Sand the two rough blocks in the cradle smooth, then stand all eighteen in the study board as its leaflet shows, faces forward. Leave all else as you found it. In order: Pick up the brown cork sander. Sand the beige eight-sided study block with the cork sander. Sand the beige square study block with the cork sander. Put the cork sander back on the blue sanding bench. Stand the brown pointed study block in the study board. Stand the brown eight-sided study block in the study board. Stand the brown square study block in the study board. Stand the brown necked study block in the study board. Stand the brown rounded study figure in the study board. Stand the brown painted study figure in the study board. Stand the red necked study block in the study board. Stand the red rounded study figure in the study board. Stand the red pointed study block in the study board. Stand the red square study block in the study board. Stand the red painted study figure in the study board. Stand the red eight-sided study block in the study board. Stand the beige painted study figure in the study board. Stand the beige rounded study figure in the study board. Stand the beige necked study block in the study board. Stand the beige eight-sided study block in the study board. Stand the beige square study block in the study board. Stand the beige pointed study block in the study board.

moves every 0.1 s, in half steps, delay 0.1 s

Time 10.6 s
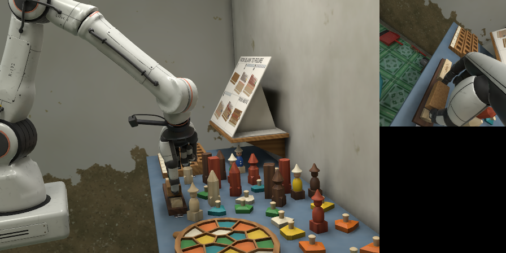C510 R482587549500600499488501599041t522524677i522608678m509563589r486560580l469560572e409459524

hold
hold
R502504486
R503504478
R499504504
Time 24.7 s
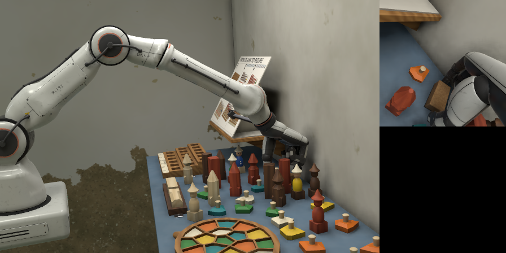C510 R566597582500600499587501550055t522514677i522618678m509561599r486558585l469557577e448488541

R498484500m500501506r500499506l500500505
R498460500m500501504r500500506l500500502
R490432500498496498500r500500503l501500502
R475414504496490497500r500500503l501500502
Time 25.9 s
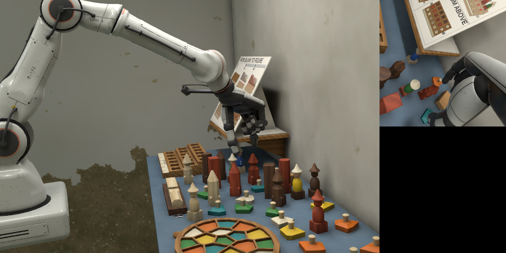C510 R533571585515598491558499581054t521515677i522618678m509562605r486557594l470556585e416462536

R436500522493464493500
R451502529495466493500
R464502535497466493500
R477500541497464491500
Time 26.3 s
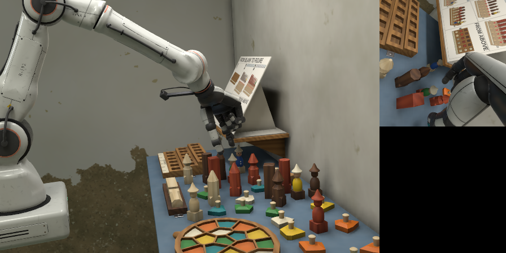C510 R520570592526596491531500595054t521515677i522618678m509562605r486557594l470556585e410460536

R489500545498464490500
R497502546498466490500
R499502546500466490500
R497500544502466490500
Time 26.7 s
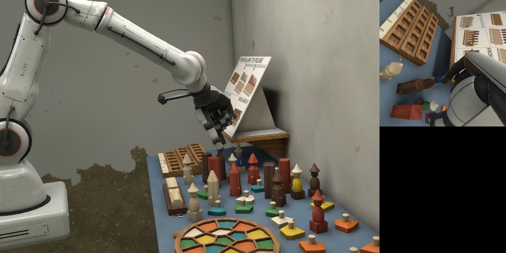C510 R519571603536593497505501600054t521515677i522618678m509562605r486557594l470556585e413461539

R494498536501470492500
R488498524503478494500
R488500512503486496500
hold
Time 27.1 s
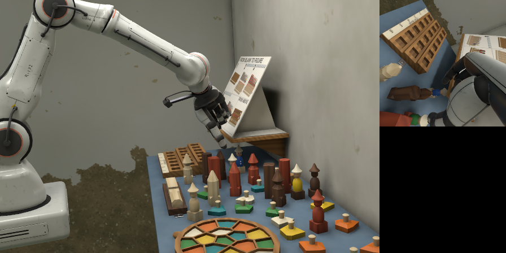C510 R518571609540591505487501599054t521515677i522618678m509562605r486557594l470556585e415462540

R498498500
hold
hold
Rt500506500i500494500
Rt500511500i500489500
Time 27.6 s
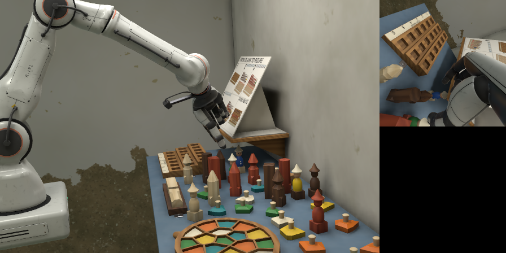C510 R518571610540591505487500599054t521515677i522618678m509562605r486557594l470556585e415462540

Rt500512500i500488500
Rt500511500i500488500
Rt500509500i500495500
Rt500502500i500495500
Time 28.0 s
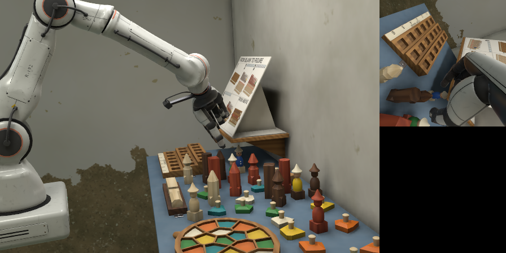C510 R518571610540591505487500599033t521528677i522603678m509562605r486557594l470556585e415462540

Rt500503500
Ri500496499
Rt501510498i501490498m500500497r500501497l500500497
Rt501502500i500498500m500500501r499500500l500499500
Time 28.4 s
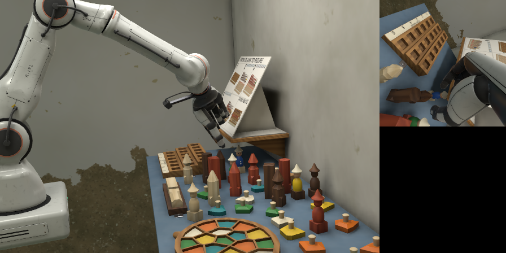C510 R518571610540591505487500599027t521532677i522600678m509562605r486557594l470556584e415462540

Rt500506499i500494500m500500498r500500498l500500499
Rt500496501i499505501m500500502r500500502l500500502
hold
Rt500496501
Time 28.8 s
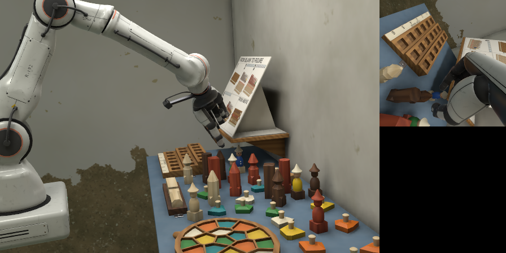C510 R518571610540591505487500599024t522535676i522598678m509562605r486557593l469556584e415462540

hold
R498508498
R496528499500498500500
R496546501
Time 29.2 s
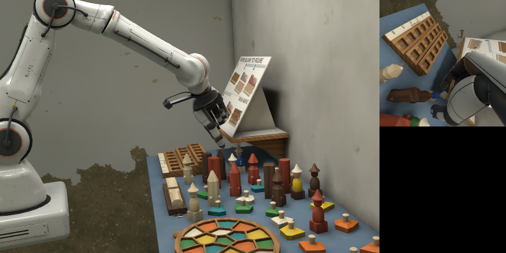C510 R518572610540591505487500599027t522533677i522600678m509562605r486557594l469556585e416463540

R498554502
R498552500
R498544498
R498528498
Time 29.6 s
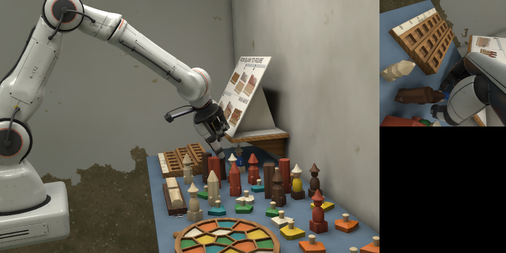C510 R517584610540592505486500599027t522533677i522600678m509562605r486557594l469556585e421466543

R498510498
hold
hold
hold
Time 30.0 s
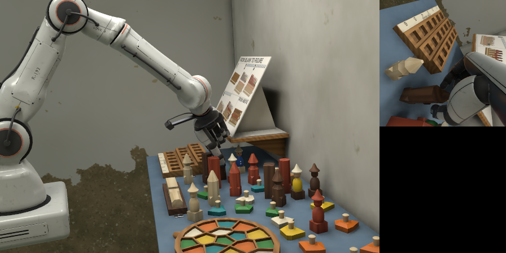C510 R517587610540591505486500599027t522533677i522600678m509562605r486557594l469556585e422466543

Rt500505500i500498500
Rt500507500i500492500
Ri500489500
Rt500506500
Rt500505500
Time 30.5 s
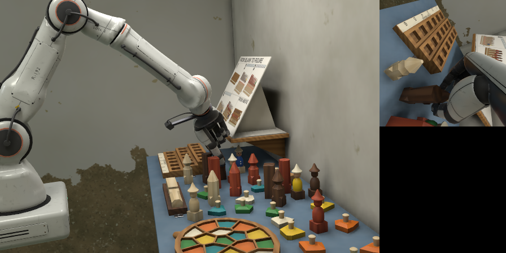C510 R517587610540591505486500599015t522540677i522590678m509562605r486557594l469556585e422466543

Rt500505500i499500500
Rt500506498i501493498m500500499r500500499l501500499
Rt501512496i502485496m500500495r500500496l501501496
Rt501514495i503482494
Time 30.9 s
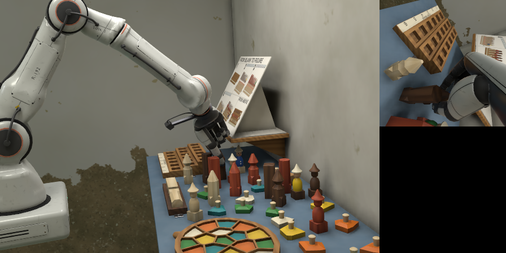C510 R517587610540591505486500599012t522543677i522590678m509562605r486557593l470556584e422466543

Rt501515496m500500495r500500496l501501496
Rt501517495i502484495m500500496r500500496l501501496
Rt502519495i503484495m500500496r500500496
Ri503483495m500500496r500501496l500501497
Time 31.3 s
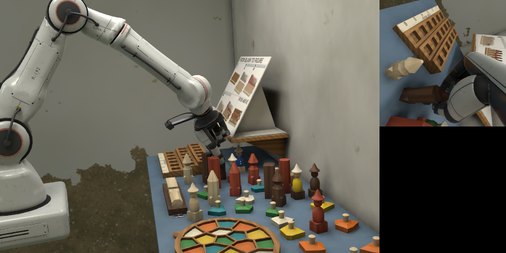C510 R517587610540591505486500599012t521542676i522588677m509562598r486557588l470557579e422466543

R498494498m500500496r500501496l500501497
R496474501m500500496r500501496l500501497
R491450509500498500500m500500496r499501496l500501497
R477432529500496500500m500500496r499501497l500501497
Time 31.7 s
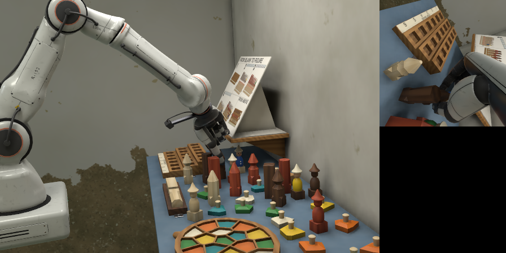C510 R517583611540591506486500599011t522542676i523588678m510562593r486558583l470558575e419465542

R462430547500496500500
R449442565500494500500t502517495i502483495m499501498r500502498
R442460574500494500500
R439474580500492500500
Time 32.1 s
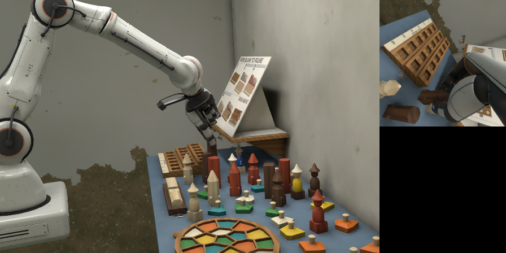C510 R507569624540591507482501598012t522543676i522588678m509563590r486560580l469559573e411461543

R435482581500492500500
R435490581502492500500
R435494581502492500500t501516496i502484495m500501499r499501499
R439496580502492498500t501515496
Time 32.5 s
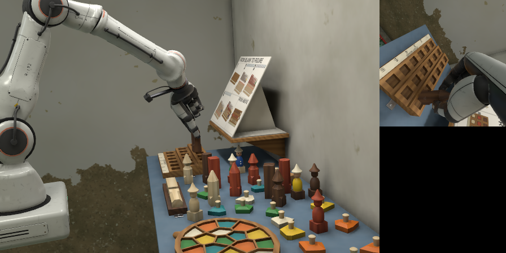C510 R493567643540591509476501597012t522543676i522588678m509564589r486560580l469559572e406461548

R442496574502494498500
R453496557502494500500
R466496539i502485495
R483496518
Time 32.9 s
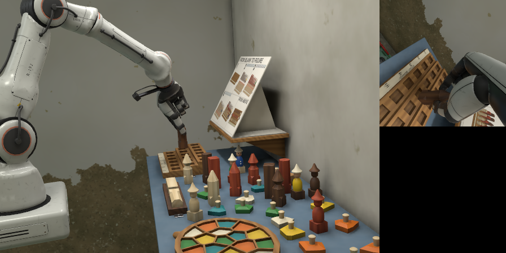C510 R482567657540591510473501596012t522543676i522588678m509564589r485561579l469559572e405461552

hold
R500498498
Rt502517495i503483494
hold
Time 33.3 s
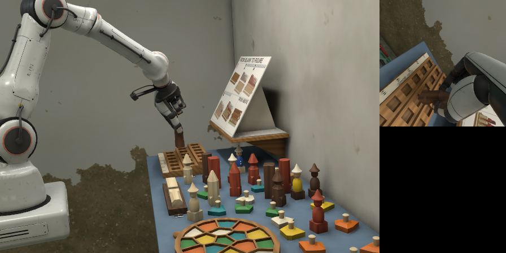C510 R482567658540591511473501596012t522543676i522588678m509564589r485561579l469559572e405461552

Rt502518495i503482495
B500504498
B502515491
B504530481
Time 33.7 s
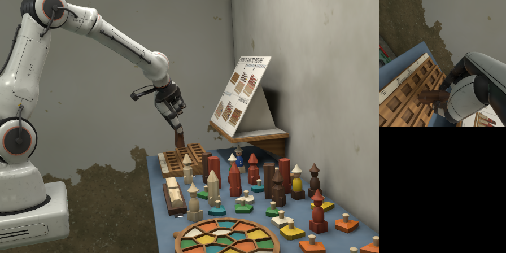C510 R482567658540591511473500596012t522543676i522588678m509564588r485561579l469559572e405461554

Rt501516495i502483494 B506544473
Rt501515496i502484495 B507552468
Ri502485495 B508555466
B508551468
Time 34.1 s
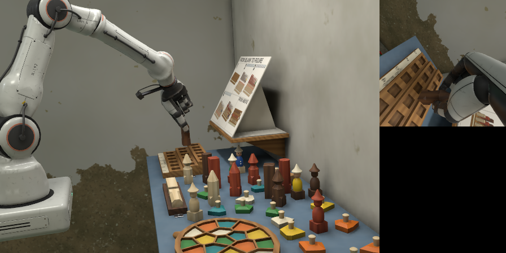C510 R491567667541591507481500598013t522542676i522588678m509564588r485561579l469559572e404461572

B506543472
Rt501516496i502484495 B504531480
Rt502517496 B502516489
hold
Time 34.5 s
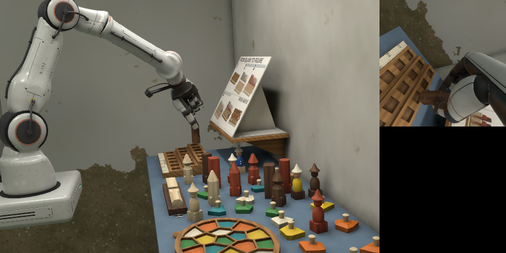C510 R499567675541591504489501599013t522542676i522588678m509564588r485561579l469559572e405461583

hold
hold
Rt501516495
hold
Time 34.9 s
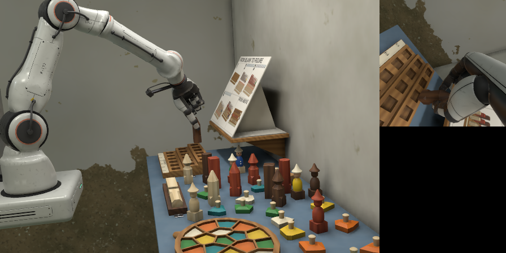C510 R499567674541591504489500599012t522542676i522588678m509564588r485561579l469559572e405461583

Rt501515496i502485496
R498496498
Rt501516496i503484495
hold
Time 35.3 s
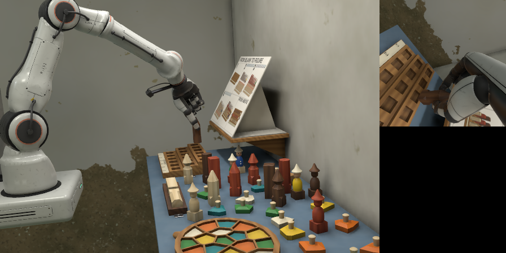C510 R499567674541591504489500599012t522542676i522588678m509564588r485561579l469559572e405461583

hold
R498504498t501515496i502485495
R496514500
R496520500
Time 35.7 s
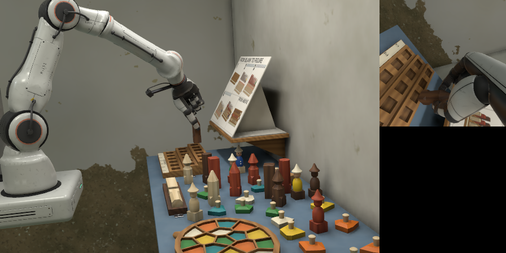C510 R499568674541591504489501599013t522542676i522588678m509564588r485561579l469559572e406462584

R498520498t501516496i502484495
R498514498t501517496
hold
hold
